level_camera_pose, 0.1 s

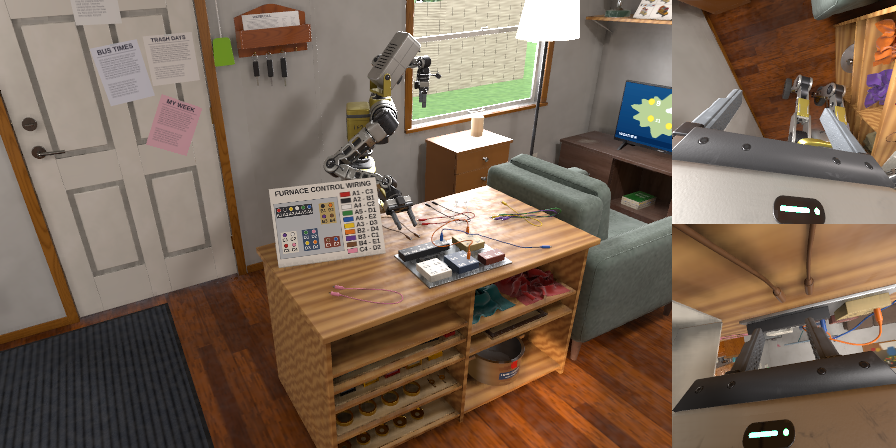R 244 929 1798, 29 57 -77, 93 0 36, 58. L 433 641 2663, 0 100 0, -2 0 -100, 110. Base. Camera 990, -2 45 89, 100 5 0
R561732700529557423593500536058 L608660916500600500498500400110 B500500500

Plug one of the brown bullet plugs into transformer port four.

R561734699532557424592500539025
